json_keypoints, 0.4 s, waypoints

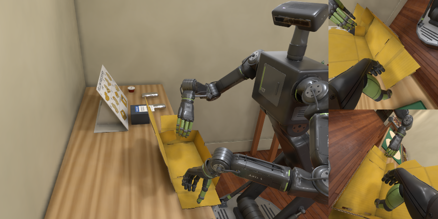R 454 -61 925, 19 -2 -98, 13 99 0, 57, tips 15 11 124, 21 83 125, 4 83 125, -12 84 121, -27 85 109. L 480 264 852, 30 22 -93, -9 98 20, 57, tips 15 -11 124, 21 -82 125, 4 -83 125, -12 -84 122, -28 -86 109. Base. Camera 714 904 1565, -14 -87 -47, -99 15 2
{"right": {"points": [431.4, -58.1, 1043.2, 449.3, -98.8, 925.4, 459.5, -22.9, 925.6], "thumb": [15.2, 11.4, 123.9], "index": [20.5, 82.9, 124.9], "middle": [4.3, 83.0, 125.3], "ring": [-12.1, 83.5, 121.1], "little": [-27.5, 85.3, 109.3]}, "left": {"points": [444.1, 237.3, 963.5, 476.8, 300.9, 859.8, 483.6, 226.1, 844.4], "thumb": [15.1, -10.8, 124.4], "index": [21.0, -82.4, 125.2], "middle": [4.0, -82.6, 125.3], "ring": [-12.4, -83.8, 121.8], "little": [-27.6, -85.7, 109.2]}, "base": [0.0, 0.0, 0.000]}

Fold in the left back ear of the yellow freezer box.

{"right": {"points": [453.4, -34.5, 968.6, 473.1, -75.8, 851.2, 483.0, 0.2, 851.2], "thumb": [15.4, 11.7, 123.6], "index": [20.5, 82.7, 124.9], "middle": [4.4, 82.7, 125.5], "ring": [-12.1, 83.7, 121.1], "little": [-27.6, 85.5, 109.3]}, "left": {"points": [447.7, 261.0, 956.6, 489.1, 336.5, 864.6, 493.2, 264.4, 839.2], "thumb": [15.8, -11.3, 124.3], "index": [20.9, -82.4, 125.2], "middle": [4.0, -83.1, 125.2], "ring": [-12.4, -83.9, 121.7], "little": [-27.5, -85.1, 108.7]}, "base": [0.0, 0.1, 0.000]}
